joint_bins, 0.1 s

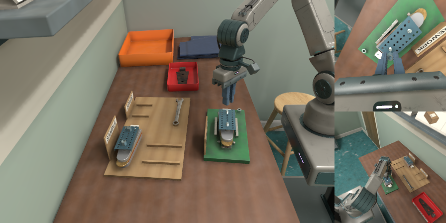R joints 65 37 98 122 -40 69 -84, 419 61 121, 0 1 -100, 71 70 1, 13. Torso joints 383. Base. Camera 525 822 617, 11 -81 -58, -99 -8 -7

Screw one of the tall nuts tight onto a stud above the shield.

127 129 125 130 126 125 129 17 128 128 128 128
